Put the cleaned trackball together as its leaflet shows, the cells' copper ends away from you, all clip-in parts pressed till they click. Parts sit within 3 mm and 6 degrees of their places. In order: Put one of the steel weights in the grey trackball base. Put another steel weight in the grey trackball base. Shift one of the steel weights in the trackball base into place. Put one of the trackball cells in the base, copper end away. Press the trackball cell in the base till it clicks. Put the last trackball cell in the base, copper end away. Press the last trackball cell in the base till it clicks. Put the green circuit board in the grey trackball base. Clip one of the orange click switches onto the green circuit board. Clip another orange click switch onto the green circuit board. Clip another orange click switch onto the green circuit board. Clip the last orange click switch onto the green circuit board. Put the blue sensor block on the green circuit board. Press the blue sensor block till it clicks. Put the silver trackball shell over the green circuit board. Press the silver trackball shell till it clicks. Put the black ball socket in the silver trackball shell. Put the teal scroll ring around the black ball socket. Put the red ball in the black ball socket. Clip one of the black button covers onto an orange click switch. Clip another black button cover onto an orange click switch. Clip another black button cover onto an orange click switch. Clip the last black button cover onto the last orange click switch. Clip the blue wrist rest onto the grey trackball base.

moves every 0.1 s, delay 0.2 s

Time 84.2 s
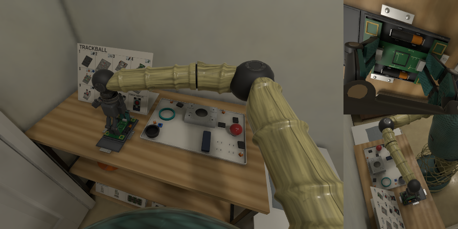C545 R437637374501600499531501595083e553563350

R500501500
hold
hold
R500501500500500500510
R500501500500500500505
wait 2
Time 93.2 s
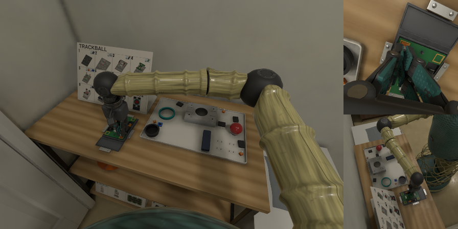C545 R442633364500600499403500523004e562569350

R500500500
hold
R500500500
hold
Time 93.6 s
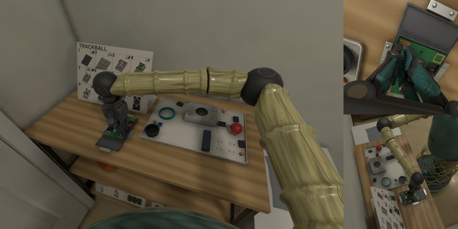C545 R442632364501600500403500523004e562568350

R500500500500500500510
R500500500500500500507
hold
hold
R500499500
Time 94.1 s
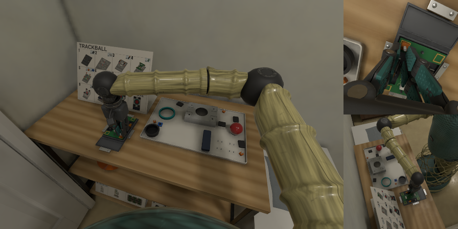C545 R442632364500600500403500523013e562568350

R501492500
R503484501500501500500
R509477505501503499500
R515474509502505499500
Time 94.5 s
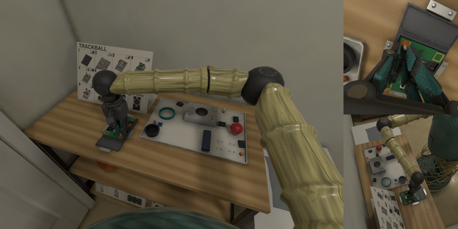C545 R443629364501600500403500524013e563566349

R518479511502510498500
R519488511503515497521
R517495510504517496500
R517498509504517496500
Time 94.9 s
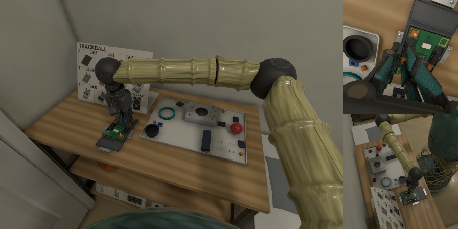C545 R449621368503600503406502534013e566561349

R517499509504517496500e506493498
R517499510504517496500
R516500510504517496500
R516500510504517496500
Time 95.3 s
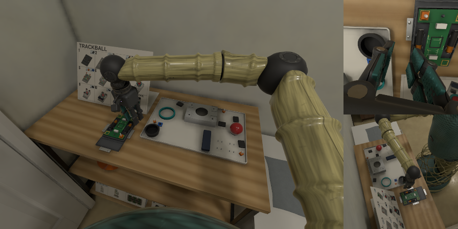C545 R457620371510599507418504557034e570556347

R517500509504517497500
R517500509504517497500
R517500509504517496500
R516500509504517496500
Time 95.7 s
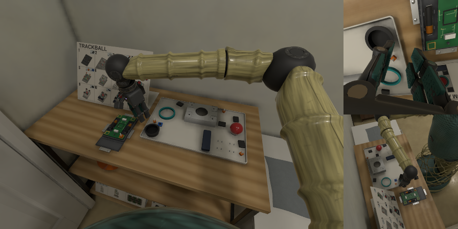C545 R464620376517598510435504576034e572552346

R516501509504517496500
R518503510504517496500e504499499
R520507511503515497500
R519511511502511498500
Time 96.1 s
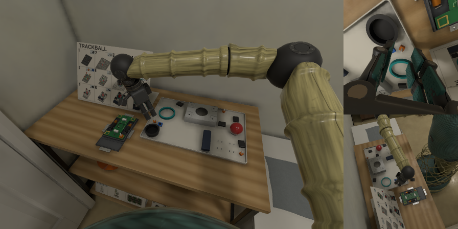C545 R472621380526596510460501592034e574549346

R514512508502506499500
R507512504501502499500
R502507501
hold
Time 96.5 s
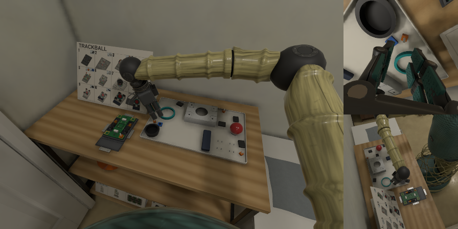C545 R478625383529595509470500596034e576551345

hold
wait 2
R500500500500500500486
hold
hold
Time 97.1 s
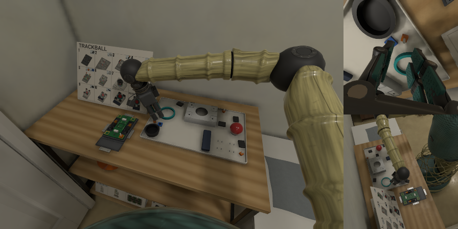C545 R479626384529595509470500595034e576551345

hold
R500503499
R500507499500501500500
R500512499500502500500
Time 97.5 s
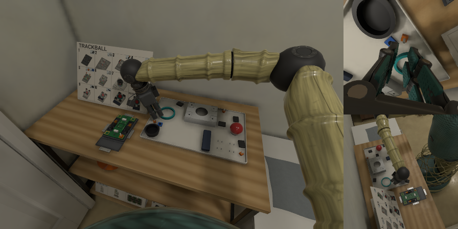C545 R479626384529595509470500595020e576551345

R500516500
R500516500
R500511500
R500506499
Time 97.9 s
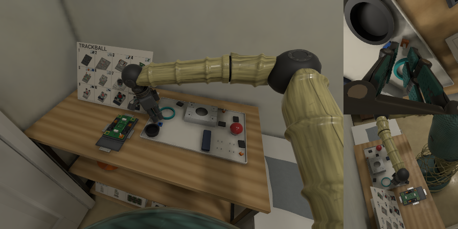C545 R479632383529595508472500596020e576554346

hold
hold
R500500501500500500487
hold
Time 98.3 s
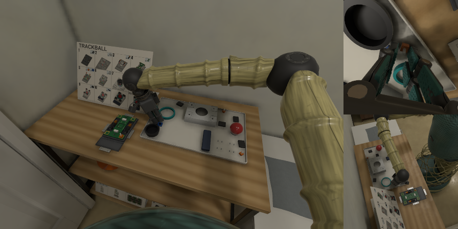C545 R479634383529595509472500596020e576555346

hold
hold
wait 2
R499491499
R497483499
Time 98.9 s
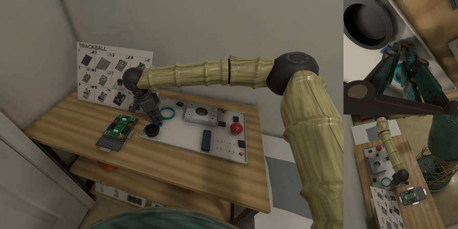C545 R479634383529595509472500596012e576556346

R490477500500504500500
R483478500500508500500
R478486500500512500500
R478494500500516500500
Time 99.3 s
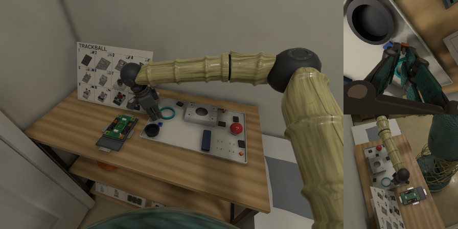C545 R477628383529595508474500597012e574552346

R478498500500518500500
R478499500500518500500
R477500500501518500500
R477501500501518500500
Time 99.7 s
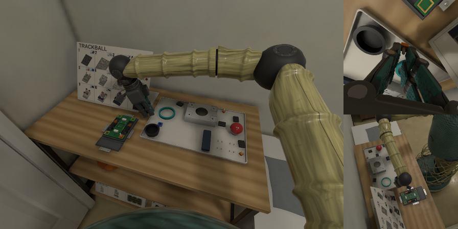C545 R467624383530595500499500600012e562552348

R477503500500517500500
R477505500500515501500
R483508500500509501500
R491509500
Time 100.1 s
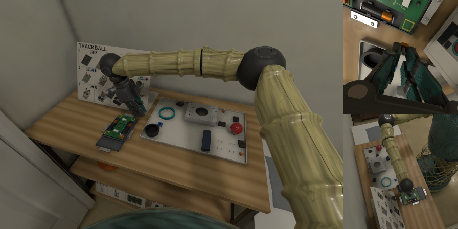C545 R458625384530595493522500597012e554553348

R496506500
R499502500501500500500
hold
hold
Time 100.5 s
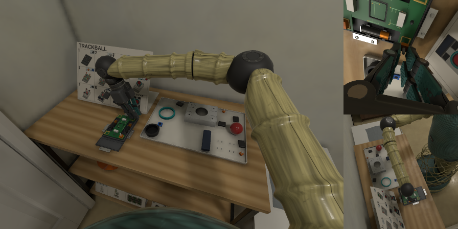C545 R453628384529595491530500595012e549556349

hold
R500505500
R499510501
R499511501
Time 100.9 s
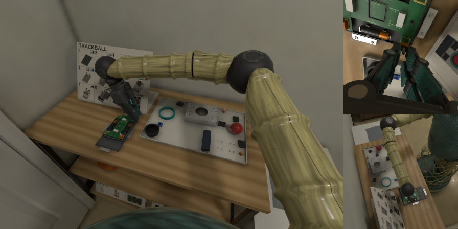C545 R453628384529595492530499595012e549555349

R500510500
R500510500
R501513500
R501513500
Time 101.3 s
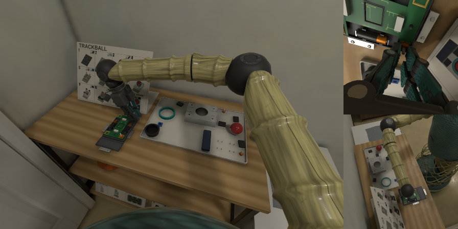C545 R453632384529595492530499595012e549557349

R501511500
R501506500
R501502500
R501501500
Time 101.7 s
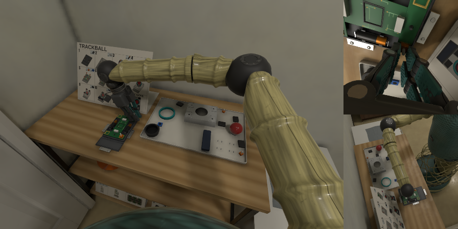C545 R452632384528596492530499595012e549558350

hold
hold
R500501500499500499510
R500501500499500499505
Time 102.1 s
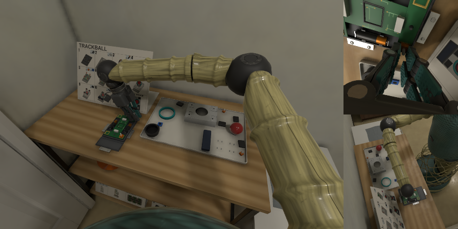C545 R453632384528596492530499595012e549557349

hold
hold
R500495500
R500487500
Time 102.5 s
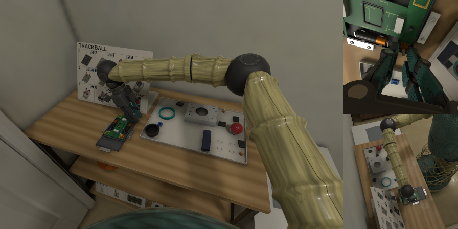C545 R453632384529595491530500595018e548558349

R504479500
R510474500
R522476503500500501517
R536483505
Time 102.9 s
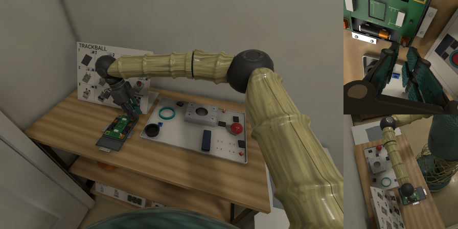C545 R454626384529595491530500595017e549555349

R548491506501500502500
R554496507501500503500
R554499507501500504500
R554500507501500504500e557504489
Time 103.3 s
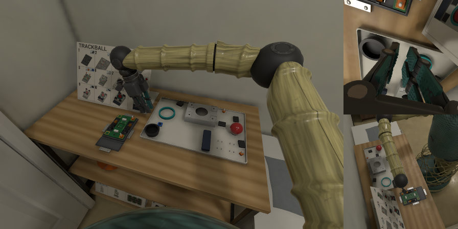C545 R470620386527596493530499595017e563550347

R553500506501500504500
R553500506501500505500
R554500507501500505500
R554500507501500504500
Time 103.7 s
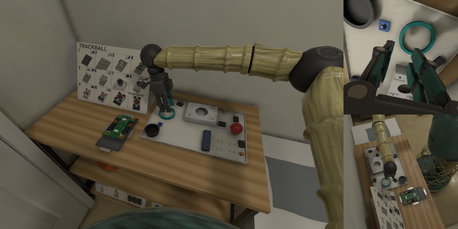C545 R493620389520598495530499595034e588550342

R553500507501500504500e549507478
R553500507501500504500e547509477
R554500507501500504500e545508475
R554500507501500504500
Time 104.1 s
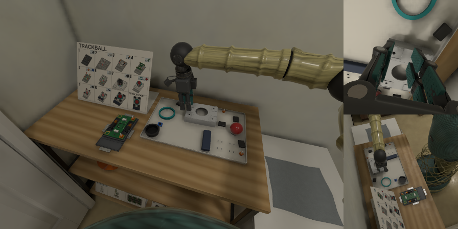C545 R520620392512599497530499595034e615553330

R553500507501501504500
R553499507501501505500
R553500506502500504500
R554501506502500504500e534511472
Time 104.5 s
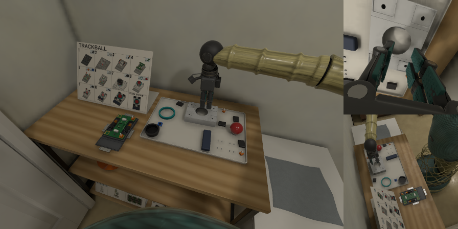C545 R543620395505600498530500595034e632555319

R548505506
R542510506500500501500
R529513504
R516512502500500500500
